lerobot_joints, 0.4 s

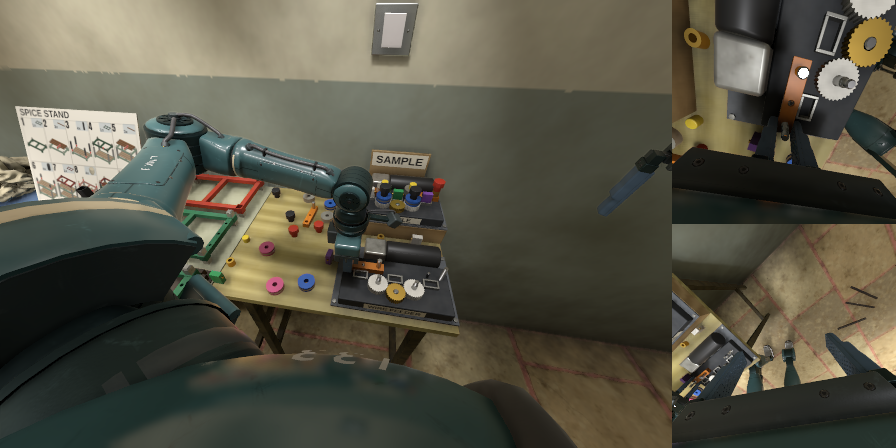R joints 105 31 -87 71 -81 104 -139, 546 -194 263, 0 0 -100, 0 -100 0, 110. L joints 87 55 -100 123 82 -81 4, 371 208 48, 1 1 -100, -90 -43 -1, 19. Torso joints 346. Base. Camera 96 48 477, 59 42 -69, 58 -81 0
{"right_j1.pos": 105.4, "right_j2.pos": 31.0, "right_j3.pos": -87.5, "right_j4.pos": 71.0, "right_j5.pos": -80.7, "right_j6.pos": 104.1, "right_j7.pos": -138.5, "right_grip.pos": 100, "left_j1.pos": 87.5, "left_j2.pos": 55.5, "left_j3.pos": -100.3, "left_j4.pos": 122.9, "left_j5.pos": 81.5, "left_j6.pos": -80.7, "left_j7.pos": 4.0, "left_grip.pos": 17, "t1.pos": 345.5, "forward.pos": 0.0, "left.pos": 0.0, "turn_left.pos": 0.0}

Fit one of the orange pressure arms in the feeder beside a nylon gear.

{"right_j1.pos": 105.4, "right_j2.pos": 31.0, "right_j3.pos": -87.5, "right_j4.pos": 71.0, "right_j5.pos": -80.7, "right_j6.pos": 104.1, "right_j7.pos": -138.5, "right_grip.pos": 100, "left_j1.pos": 88.6, "left_j2.pos": 55.8, "left_j3.pos": -99.3, "left_j4.pos": 123.2, "left_j5.pos": 83.3, "left_j6.pos": -81.9, "left_j7.pos": 3.7, "left_grip.pos": 31, "t1.pos": 345.4, "forward.pos": 0.0, "left.pos": 0.0, "turn_left.pos": 0.0}
